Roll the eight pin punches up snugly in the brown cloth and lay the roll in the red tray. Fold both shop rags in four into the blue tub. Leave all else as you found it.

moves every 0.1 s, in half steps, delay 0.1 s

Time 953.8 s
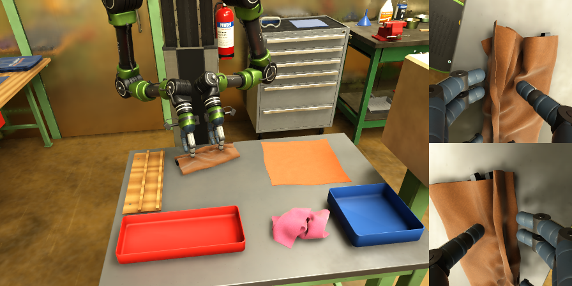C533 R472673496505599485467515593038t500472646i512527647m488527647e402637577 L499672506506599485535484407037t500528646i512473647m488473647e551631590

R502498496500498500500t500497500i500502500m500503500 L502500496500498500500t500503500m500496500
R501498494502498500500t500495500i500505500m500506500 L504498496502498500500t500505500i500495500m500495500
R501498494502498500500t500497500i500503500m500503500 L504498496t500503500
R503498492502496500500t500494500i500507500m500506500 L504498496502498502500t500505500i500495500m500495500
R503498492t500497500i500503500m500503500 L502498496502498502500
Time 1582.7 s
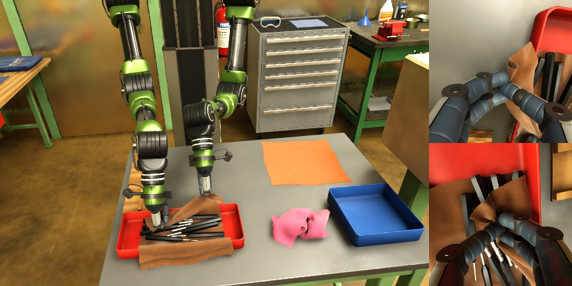C533 R458672406500599511499489599000t500492647i512506648m488505648e433609501 L489666430500600497513497401000t500508643i512500645m488503643e513631530

R499478514t500526485i500481490m500479489
R499474514t500527484i500480489m500479488
R497474516m500479489
R497478512
R499482510
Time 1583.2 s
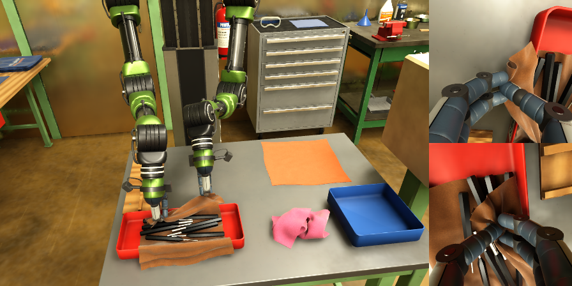C533 R458668408500599511499489599000t500494646i512506647m488504648e433612503 L489666430500600497513497401000t500508643i512500645m488503643e513631530

hold
hold
hold
hold
hold
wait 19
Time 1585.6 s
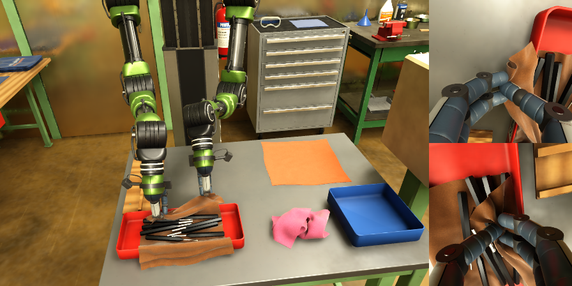C533 R458666409500599511499489599000t500494646i512506647m488504648e433612504 L489666430500600497513497401000t500508643i512500645m488503643e513631530

hold
hold
hold
hold
hold
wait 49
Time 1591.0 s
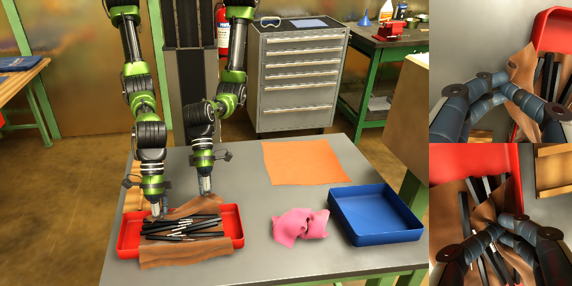C533 R458666409500599511499489599000t500494646i512506647m488504647e433612504 L489666430500600497513497401000t500508643i512500645m488503643e513631530

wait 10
R499496508
R497492512498500500500
R494490521496500500500
R492488529
R493488533496500500500
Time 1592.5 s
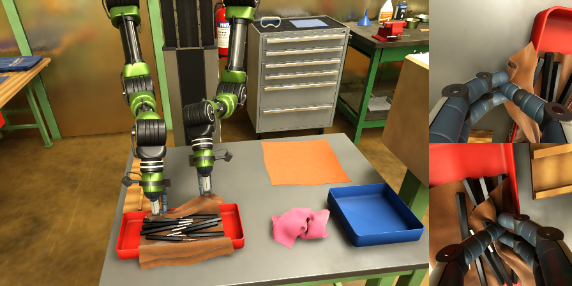C533 R457665411500600510499490600000t500494646i512506647m488504647e432614505 L489666430500600497513497401000t500508643i512500645m488503643e513631530

R491490537496500500500
R493492537496500498500
R492498541496500498500
R494502541496500498500
R494506543496500500500
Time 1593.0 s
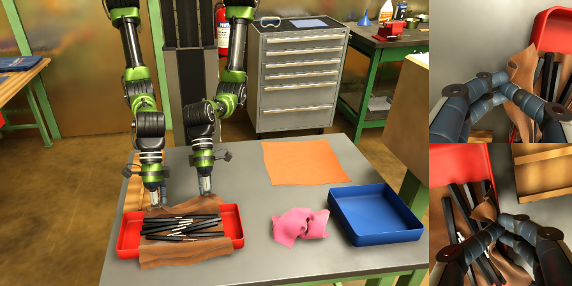C533 R456664418501600507499493600000t500494646i512506647m488504647e430620513 L489666430500600497513497401000t500508643i512500645m488503643e513631530

R494508541496500500500
R493510537496500500500
R495512531 L500502502
R496514524496500498500 L500508504
R498520520 L501516506
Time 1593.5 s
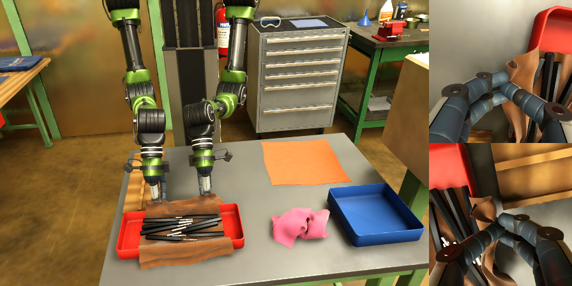C533 R454666425501600504499496600000t500494646i512506647m488504647e428625521 L489666430500600497513497401000t500508643i512500645m488503643e513631530

R500520518496500498500 L501520506
R499520514496500500500 L501520506
R499514514496500500500t500525485i500481490 L501518508i500514492
R499508516t500517490i500487493m500487493 L499510512t500489494i500507495m500503497
R498504520t500502496i500500497m500501497 L498504518t500501500i500494500m500491501
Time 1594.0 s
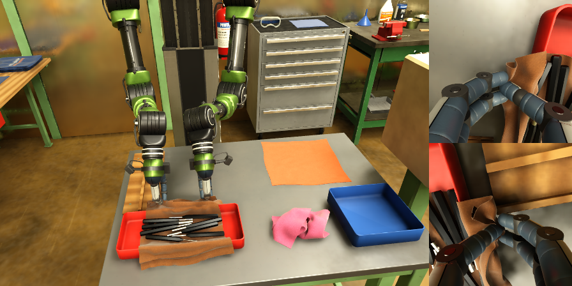C533 R454670427501600501499499600000t500494646i512506647m488504647e427628525 L489670431501600497513497401000t500508643i512500645m488503643e513632531

R500500518t500490499i500509499m500510499 L497500516t500508503i500485502m500482503
Rt500497500i500502500m500504500 L499498512t500507503i500489501m500486503
R499498514t500489501i500509501m500511501 L499500514t500511503i500487501m500487502
R500500520t500494501i500505501m500506501 L498500518t500505501i500494501m500494501
R500500526t500492500i500508500m500508500 L496500526t500505500i500494500m500494500
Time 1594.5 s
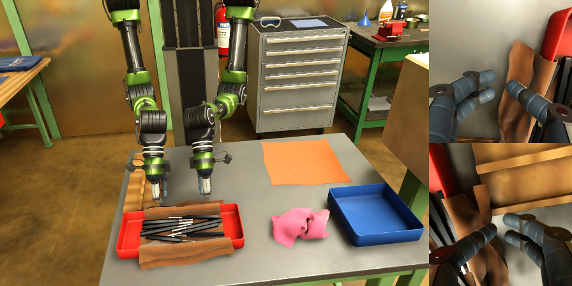C533 R454670430501600501499499600011t500485645i512513647m488513647e427629528 L489671433500600497513497401015t500517646i512485646m488485646e514633533

R500498528t500497500i500504500m500503500 L496496528t500503500m500496500
R500488522t500495500i500505500m500505500 L498488522t500504500i500496500m500495500
R499480514i500504500 L499478512t500504500i500496500m500496500
R499466506t500495500i500505500m500505500 L501466506t500504500i500496500m500496500
R500456502t500497500 L500456502t500504500i500496500m500497500
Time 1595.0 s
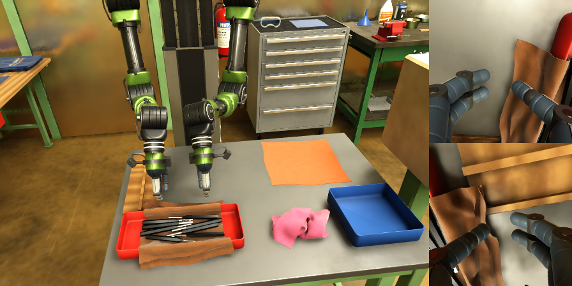C533 R454669434501600501499499600026t500478646i512521647m488521647e426631531 L489669437501600497513497401027t500523646i512479646m488479646e514634536

R500454500t500496500i500505500m500505500 L500454502t500504500i500496500m500496500
R500458500t500497500 L500458502t500504500i500496500m500496500
R500470498t500495500i500505500m500505500 L502470498t500504500i500496500m500495500
R497480494t500497500 L501480492t500503500i500496500
R497488486t500495500i500505500m500505500 L505488484502500500500t500504500i500496500m500496500
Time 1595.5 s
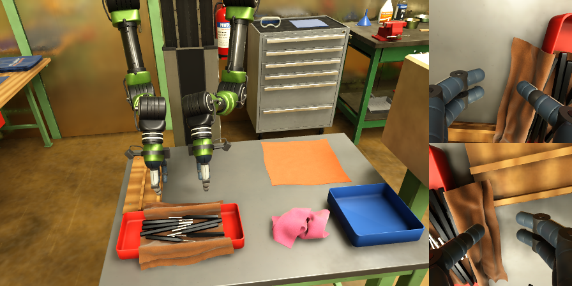C533 R454661434501600501499499600038t500472646i512527647m488527647e427630530 L489661437500600497513497401039t500529646i512473647m488473647e514633534

R496492476t500497500 L506492473i500496500m500496500
R493494466t500495500i500505500m500505500 L509494465t500504500i500496500m500495500
R493494460498500500500i500503500 L510494457t500503500i500497500
R492494455t500495500i500505500m500505500 L514494451502500500500t500505500i500495500m500496500
R490496451 L515492444m500497500
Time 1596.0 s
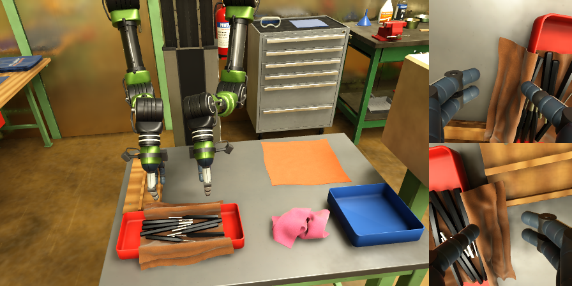C533 R453660428501600501499499600050t500466646i512533647m488533647e427628525 L490660431500600498513498401049t500534646i512467647m488467647e513631529

R489494445t500495500i500505500m500505500 L517494440t500505500i500495500m500495500
R489496445 L515494438
R489494443t500495500i500505500m500505500 L515494438500500502500t500505500i500495500m500495500
R489496445498500502500 L515494440
R489496449t500495500i500505500m500505500 L515496444t500505500i500495500m500495500
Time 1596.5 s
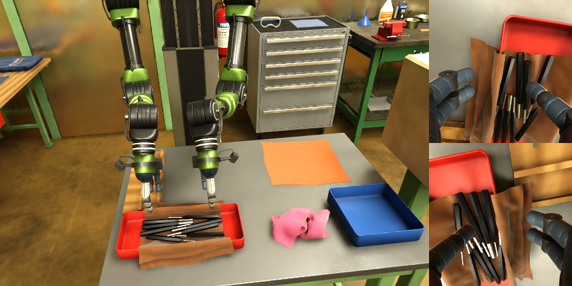C533 R451659417501600501499499600063t500459646i512539647m488539647e428623516 L493659418500600499513499401062t500540646i512461647m488461647e512626519

R492496453i500504500 L514496449500500500500
R492496459t500495500i500505500m500505500 L512496455t500505500i500495500m500495500
R493496464i500504500 L511496463502500500500i500496500m500496500
R494498474t500495500i500505500m500505500 L508498473t500504500i500495500m500495500
R496498482t500497500 L506496479t500503500
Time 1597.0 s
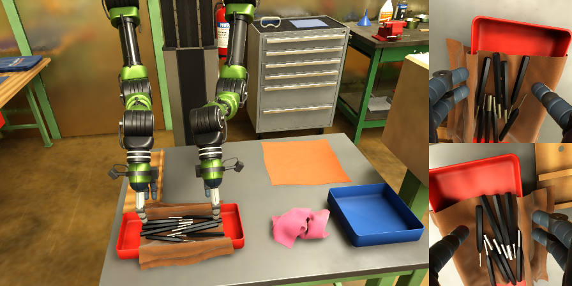C533 R449659407500600500499500600075t500453646i512545647m488545647e429617509 L496659409500600500513500401075t500547646i512455647m488455647e512620510

R497498490 L503498490
hold
hold
hold
R499498508504500500500t500498500i500502500m500502500 L499498508504500500500t500502500i500498500m500498500
R499500512506500499500t500497500i500503500m500503500 L499500514506500501500t500503500i500497500m500497500
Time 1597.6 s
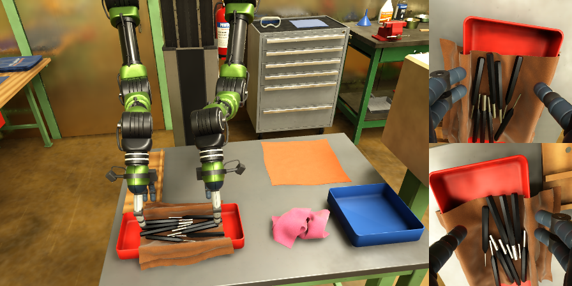C533 R449659405500600500499500600080t500451646i512548647m488548647e429616506 L496659406500600501513501401080t500549646i512452647m488452647e512619507

R496500522510500501500 L496500524508500501500
R495502531510500501500t500497500i500503500m500503500 L495502535510500501500t500503500i500497500m500497500
R494502543510500501500 L492502547510500501500
R492502549510500499500t500497500i500503500m500503500 L491502555510500501500t500503500i500497500m500497500
R493504555510500499500 L491502563510500501500
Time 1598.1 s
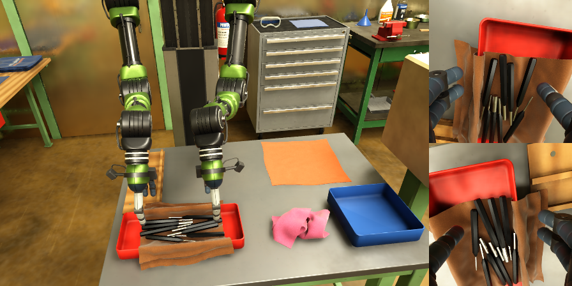C533 R448659410500600506499494600088t500447646i512552647m488552647e428616507 L496659412499600507513507401087t500553646i512448647m488448647e512620509

R491504557512500499500t500497500i500503500m500503500 L492506565512500501500t500503500i500497500m500497500
R491506557512500501500 L490506565512500501500
R491508557512500501500t500497500i500503500m500503500 L489508563512500501500t500503500i500497500m500497500
R493508553512500501500 L491508559510500501500
R494508547510500499500t500497500i500503500m500503500 L493508553510500501500t500503500i500497500m500497500
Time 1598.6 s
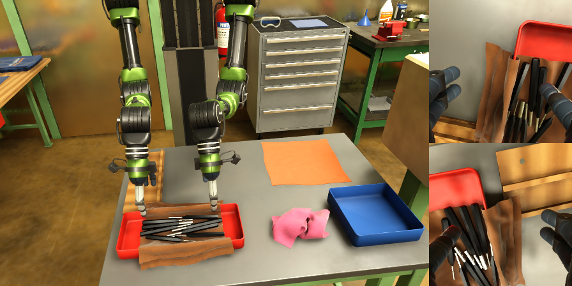C533 R446661421500599514499486599096t500443646i512556647m488556647e427621513 L494661425498599514513514402095t500557646i512445647m488445647e512624515

R495508537510500499500 L496508541510500503500
R496510528510500499500m500501499 L497510530510500503500
R497512516508500501500 L498512518508500501500
R499516510 L499516510
R499520506 L501520506
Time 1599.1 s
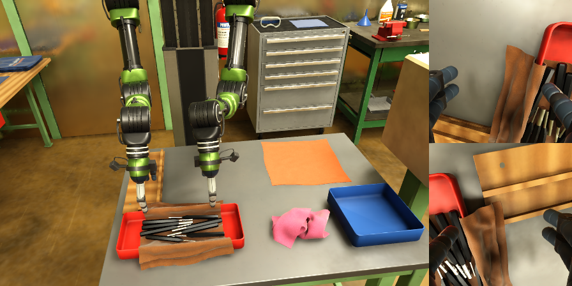C533 R446663427500598520499480598100t500441646i512558647m488557646e426623516 L493663431497598520513520403099t500559646i512443647m488442647e513626519

R499524506 L500524504
R499528506 L500528504
R500528504 L500528504
R500526502 L500526502
R500522502 L500522502
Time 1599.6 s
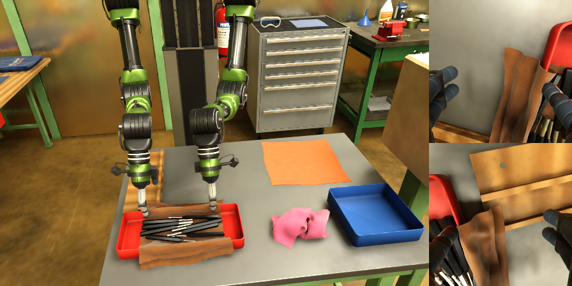C533 R445668428500598521500479598100t500441646i512558647m488558646e426624517 L493668432497598521512521403099t500559646i512442647m488442647e513627520

R500518502 L500516502
R500512502 L500512502
R500508502 L500508502
R500510502 L500508500
R500510498t500500499 L500508496
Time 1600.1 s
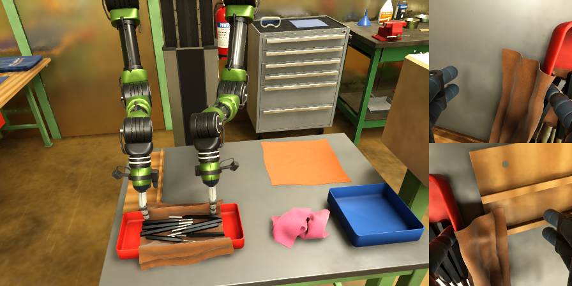C533 R445671428500598520500480598100t500441646i512558647m488558646e426624518 L493671432497598521513521403099t500559646i512442647m488442647e513627521

R499510494 L499508494t500500499
R499508494 L501508492
R501508492t500499500 L501508492t500501499
R501504492 L501506490
R501502490t500498500 L501504490t500502500
